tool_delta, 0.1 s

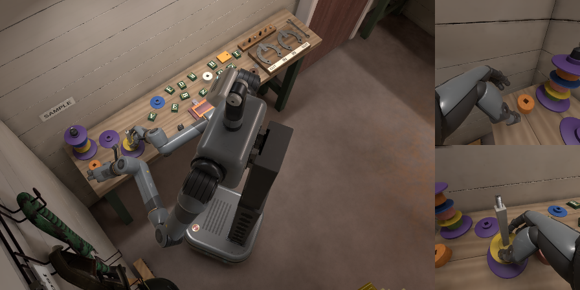R -351 1615 794, -56 79 -24, -24 12 96, 18, tips 17 22 124, 25 68 125, 6 45 64, -14 43 56. L -471 1575 634, -33 82 47, 82 0 57, 68, tips 17 -4 124, 27 -89 125, 6 -89 125, -13 -40 67. Base. Camera 1685, 4 90 44, 100 -4 0

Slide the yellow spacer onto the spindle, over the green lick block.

R499500501500499500485t502507499i499494499m500500500r500500500 L500500501500500500501t500501500i500500500m500500500r500500500 B500500500
